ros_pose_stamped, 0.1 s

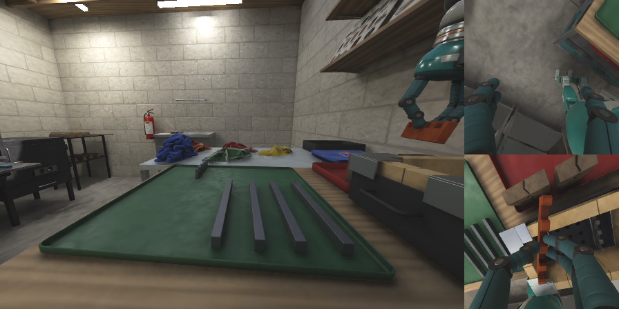R 314 -565 209, 8 7 -99, -76 -64 -11, 3, tips 0 -9 144, 12 11 146, -12 12 147. L 301 364 303, 0 0 -100, 0 -100 0, 126, tips 0 75 145, 12 -74 147, -12 -74 147. Base. Head -26 12. Camera 188 -41 208, 88 -43 -20, -43 -90 0
right_pose: {position: {x: 0.3136, y: -0.5653, z: 0.2092}, orientation: {x: -0.906, y: 0.421, z: -0.022, w: 0.049}}
right_gripper: {position: 0.0030}
right_thumb: {thumb_x: 0.0000, thumb_y: -0.0087, thumb_z: 0.1439}
right_index: {index_x: 0.0115, index_y: 0.0107, index_z: 0.1462}
right_middle: {middle_x: -0.0115, middle_y: 0.0122, middle_z: 0.1473}
left_pose: {position: {x: 0.3012, y: 0.3638, z: 0.3033}, orientation: {x: 1.000, y: 0.001, z: -0.002, w: 0.000}}
left_gripper: {position: 0.1261}
left_thumb: {thumb_x: 0.0000, thumb_y: 0.0751, thumb_z: 0.1454}
left_index: {index_x: 0.0115, index_y: -0.0741, index_z: 0.1465}
left_middle: {middle_x: -0.0115, middle_y: -0.0741, middle_z: 0.1465}
base: {forward: 0.0000, left: 0.0000, turn_left: 0.000}
head: {pan: -0.449, tilt: 0.202}

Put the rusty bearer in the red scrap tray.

right_pose: {position: {x: 0.3620, y: -0.5955, z: 0.2105}, orientation: {x: -0.843, y: 0.535, z: -0.027, w: 0.041}}
right_gripper: {position: 0.0000}
right_thumb: {thumb_x: 0.0000, thumb_y: 0.0176, thumb_z: 0.1291}
right_index: {index_x: 0.0115, index_y: -0.0153, index_z: 0.1317}
right_middle: {middle_x: -0.0115, middle_y: -0.0198, middle_z: 0.1278}
left_pose: {position: {x: 0.3008, y: 0.3642, z: 0.3033}, orientation: {x: 1.000, y: 0.001, z: -0.002, w: 0.001}}
base: {forward: -0.0001, left: 0.0000, turn_left: 0.000}
head: {pan: -0.447, tilt: 0.201}
